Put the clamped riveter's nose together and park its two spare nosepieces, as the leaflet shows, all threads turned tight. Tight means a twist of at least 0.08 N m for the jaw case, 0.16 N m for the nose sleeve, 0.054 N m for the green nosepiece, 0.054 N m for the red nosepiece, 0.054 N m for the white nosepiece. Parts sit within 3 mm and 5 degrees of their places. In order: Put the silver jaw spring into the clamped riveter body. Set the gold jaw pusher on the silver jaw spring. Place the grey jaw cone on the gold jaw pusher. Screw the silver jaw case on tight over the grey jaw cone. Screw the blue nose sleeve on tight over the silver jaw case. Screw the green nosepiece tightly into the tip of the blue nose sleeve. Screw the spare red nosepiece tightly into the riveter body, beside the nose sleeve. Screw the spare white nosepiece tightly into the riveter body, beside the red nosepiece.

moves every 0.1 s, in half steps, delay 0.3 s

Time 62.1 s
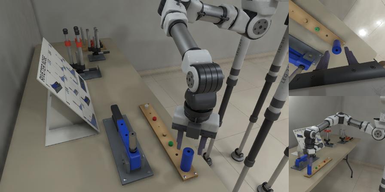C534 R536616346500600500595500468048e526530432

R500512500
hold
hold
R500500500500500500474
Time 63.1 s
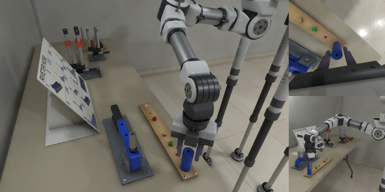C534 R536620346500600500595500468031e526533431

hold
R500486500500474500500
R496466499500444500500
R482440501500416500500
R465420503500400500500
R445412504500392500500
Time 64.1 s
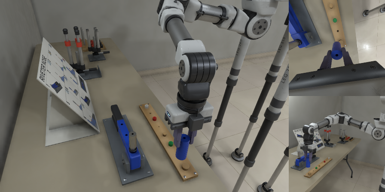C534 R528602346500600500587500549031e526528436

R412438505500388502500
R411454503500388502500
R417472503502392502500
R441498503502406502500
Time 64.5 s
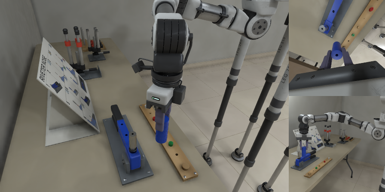C534 R508585347501600500515500599031e526528436

R469516501500426500500
R488516500500456500500
R496506499
hold
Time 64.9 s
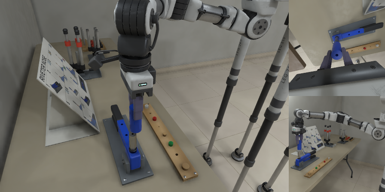C534 R495583348501600500451500587031e526530432

hold
hold
hold
R500500500
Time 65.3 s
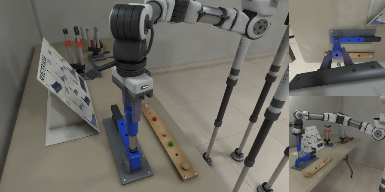C534 R495584348500600500445500583031e526531432

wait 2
R500506500
R500512500
R500518500
R500524500
R500534500
R500542500
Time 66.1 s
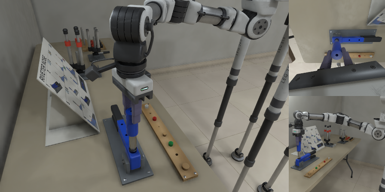C534 R495586348500600500445500583031e526532432

R500544500
R500542500
R500534500
R500526500
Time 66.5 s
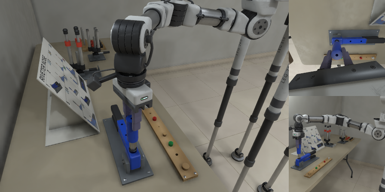C534 R495595347500600500445500583031e525536433

R500518500
R500512500
R500508500
R500506500
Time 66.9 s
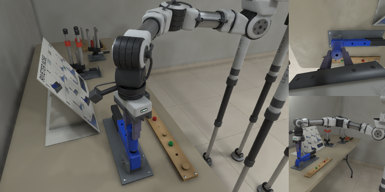C534 R495600347500600500445500583031e525539433

R500504500
hold
hold
R500502500500550500500
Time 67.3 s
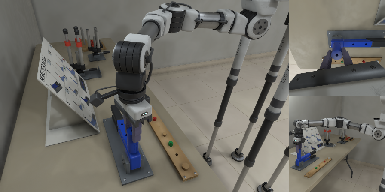C534 R495602348500600500445500583031e525540433

R500502500500598500500
R500502500500622500500
R500502500500624500500
R500502500500624500500
R500502500500624500500
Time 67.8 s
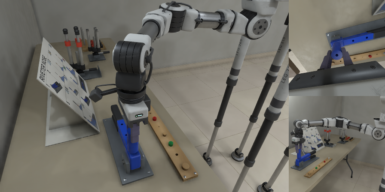C534 R495602348500600500486500599031e525539433

R500502500500624500500
R500502500500624500500
R500502500500624500500
R500502500500624500500
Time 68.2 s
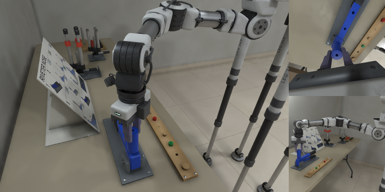C534 R495602348500600500568500573031e525537433

R500502500502624500500e503486492
R500502500502624500500
R500502500500624500500
R500502500500624500500
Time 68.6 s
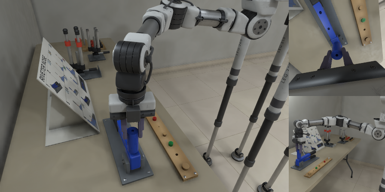C534 R495602348500600500598500482031e525535432

R500502500500624500500
R500502500500624500500
R500502500500624500500
R500502500500624500500
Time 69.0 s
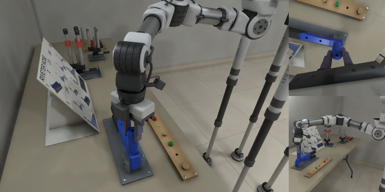C534 R495602348500600500558500418031e526532432

R500502500500624500500
R500502500500624500500
R500502500502624500500e507482491
R500502500502616500510
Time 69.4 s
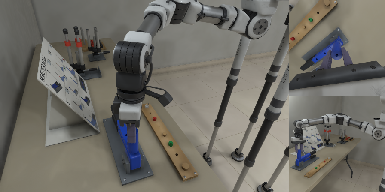C534 R495602348500600500473500404031e526530431

R500502502500574500500
hold
R498500500500506500500
hold
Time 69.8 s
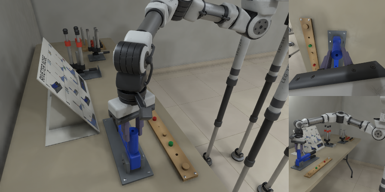C534 R495602348500600500410500455032e528526430

R500500500
hold
hold
hold
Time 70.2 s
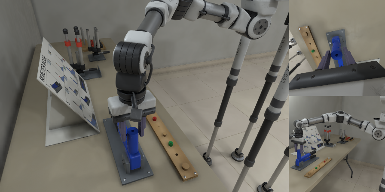C534 R495602348500600500408500461041e528526430

R500500500500450500500
R500500500500400498500
R500500500500378498500
R500500500500376500500
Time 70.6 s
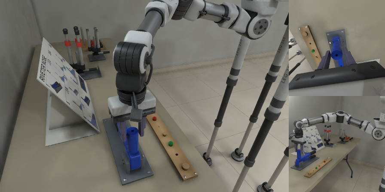C534 R495603348500600500419500441041e527527430

R500500500500376500500
R500500498500376500500
R500500498498376500500
R500500500498376500500
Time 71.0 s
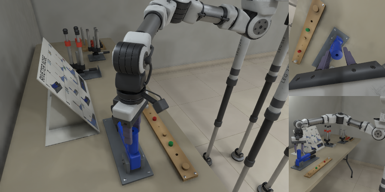C534 R495602348501600501484501401041e526530431

R500500502500376500500
R500500500500376500500
R500500500500376500500
R500500500500376500500
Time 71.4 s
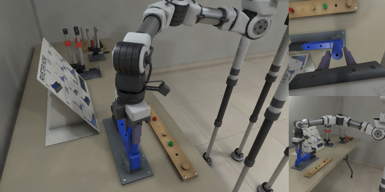C534 R495602348501600500567500425041e526533432

R500500500500376500500
R500500500500376500500
R500500500500376500500
R500500500500376500500
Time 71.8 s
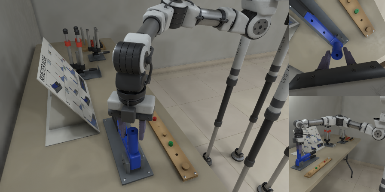C534 R495602348500600500599500516041e525536432

R500500500500378500500
R500500500500378500500
R500500500500376498500
R500500500500376498500
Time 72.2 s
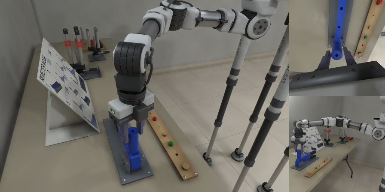C534 R495602348500600500550500586041e525538433

R500500498500376500500
R500500500500384500481
R500500500500424500500
hold
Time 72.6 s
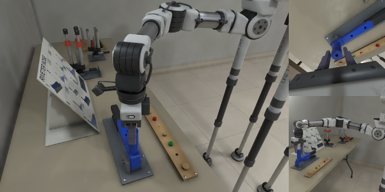C534 R495602348500600500475500597041e525539433

hold
hold
hold
R500500500500508500500
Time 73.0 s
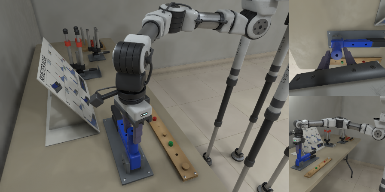C534 R495602347500600500445500583031e525540433

R500500500500550500500
R500500500500594500500
R500500500500618500500
R500500500500622500500
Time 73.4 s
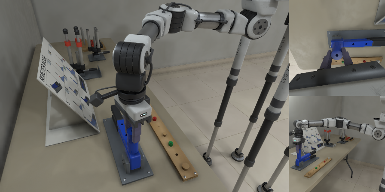C534 R495602347500600500457500590031e525540433

R500502500500624500500
R500502500500624500500
R500502500500624500500
R500502500500624500500
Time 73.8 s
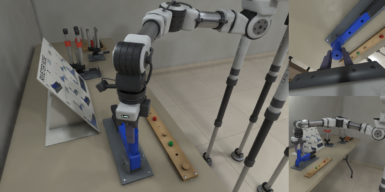C534 R495602348500600500540500592031e525538433

R500502500500624500500e502484498
R500502500500624500500
R500502500500624500500
R500502500500624500500
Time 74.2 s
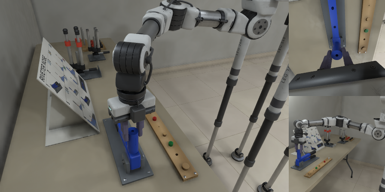C534 R495602348500600500599500516031e525536433

R500502500502624500500
R500502500502624500500
R500502500500624500500
R500502500500624500500
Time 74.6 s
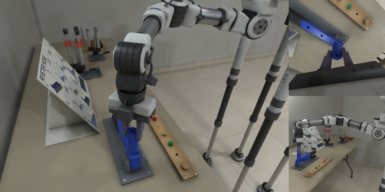C534 R495602348500600500574500433031e526534432

R498502500500624500500
R498502500500624500500
R500502500500624500500
R500502500500624500500
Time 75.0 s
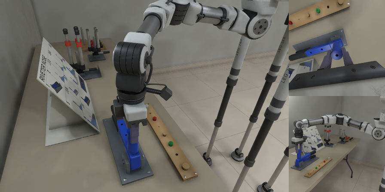C534 R495603348500600500506500400031e526531432

R500502500500624500500
R500502500500616500510
R500500500500574500500
R500500500500530500500
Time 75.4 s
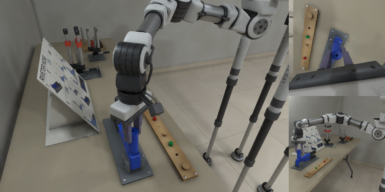C534 R495603348500600500426500432031e527528431

hold
hold
hold
hold
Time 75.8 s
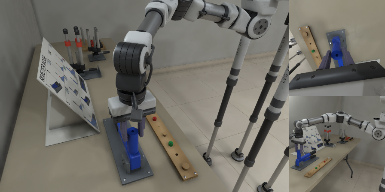C534 R495603348500600500408500460041e527527430

hold
R498500500500450500500
R500500502500402500500
R500502502500378500500
R500502500500376500500
R500500498500376500500
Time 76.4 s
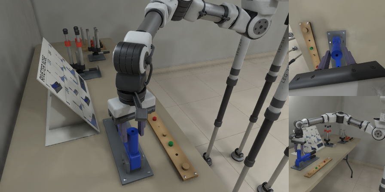C534 R495603348500600500434500425041e527528431

R500500498500376500500
R500500500500376500500
R500500500500376500500
R500500500500376500500
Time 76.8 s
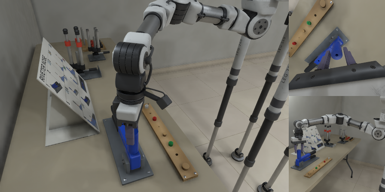C534 R495603348501600500506500400041e526532432

R500500500500376500500
R500500502500376500500
R500500500500376500500
R500500500500376500500
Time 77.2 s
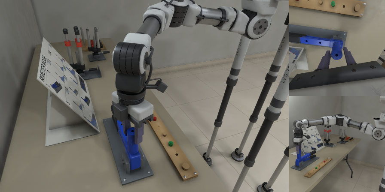C534 R495603348500600501587500451041e526534432

R500502500500376500500
R500500500500376500500
R500500500500378500500
R500500500500378498500
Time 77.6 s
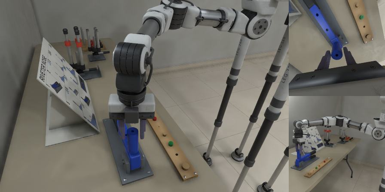C534 R495603348500600500596500527041e525536432

R500500500500376498500
R500500500500376500500
R500500500500376500500
R500500500500376500500
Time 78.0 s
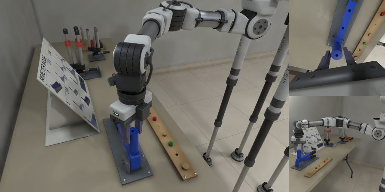C534 R495603348500600500540499592041e525538433

R500500500500384500481
R500500500500426500500
R500500500500470500500
hold
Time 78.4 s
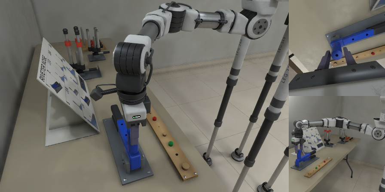C534 R495603348500600500449500586041e525540433

hold
hold
R500500500500510500500
R500500500500550500500
R500500500500594500500
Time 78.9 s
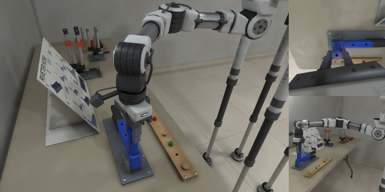C534 R495603348500600500444500583031e525540433

R500502500500618500500
R500502500500624500500
R500502500500624500500
R500502500500624500500
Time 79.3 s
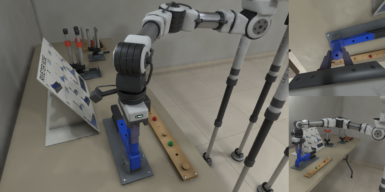C534 R495603348500600500486500599031e525539433

R500502500500624500500
R500502500500624500500
R500502500500624500500
R500502500500624500500e502486498
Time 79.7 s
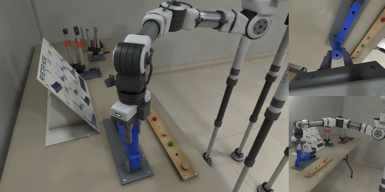C534 R495603348500600500568500573031e525538433

R500502500500624500500
R500502500500624500500
R500502500500624500500
R500502500500624500500
